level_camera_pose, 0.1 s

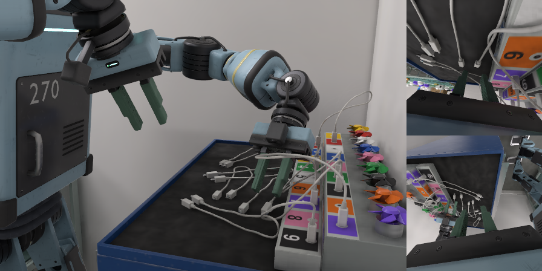R -82 113 568, 32 87 38, -95 27 17, 30. L 119 261 665, -35 76 -54, 84 -1 -55, 30. Base. Camera 310, 0 24 97, 100 0 0
R480528392532587538405527517030 L530565416465576446584499445030 B500500500

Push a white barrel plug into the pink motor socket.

R479528392 L530565416467579448584499445030
